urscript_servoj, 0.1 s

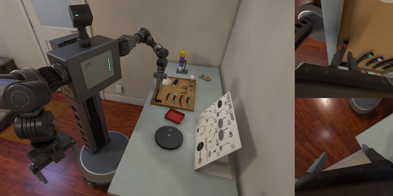R joints 147 55 -140 110 -81 28 134, 438 -457 321, 0 0 -100, 0 100 0, 110. L joints 98 108 -125 118 -53 10 -152, 242 492 49, 17 -45 -88, 93 36 0, 23. Torso joints 709. Base. Camera 858 -533 863, -46 64 -62, 81 59 0
servoj([2.5679, 0.9601, -2.4426, 1.9257, -1.4063, 0.4823, 2.3394]) # right
rq_move(0) # right
servoj([1.7159, 1.8868, -2.1904, 2.0585, -0.9256, 0.1805, -2.6539]) # left
rq_move(201) # left
set_torso([0.709])
set_base([0.000, 0.000, 0.0000])

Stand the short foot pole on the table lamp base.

servoj([2.5676, 0.9600, -2.4427, 1.9248, -1.4064, 0.4824, 2.3385]) # right
servoj([1.7074, 1.8801, -2.2067, 2.0505, -0.8989, 0.1794, -2.6616]) # left
set_base([0.000, 0.000, -0.0001])
